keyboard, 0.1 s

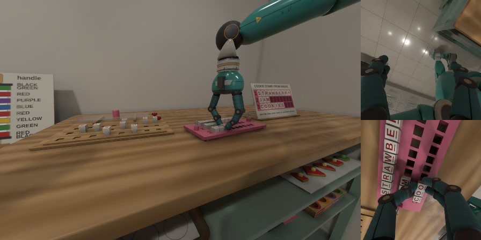R 137 98 360, 2 100 -3, 73 -4 -69, 11, tips 0 -16 146, 12 10 146, -12 15 147. L -368 -122 -198, 0 100 0, 70 0 72, 126, tips 0 75 145, 12 -74 147, -12 -74 147. Base. Head -46 14. Camera 135, 0 24 97, 100 0 0

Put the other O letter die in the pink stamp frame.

R> z3 thumb 0 -2 0 index 0 2 0 middle 0 2 0
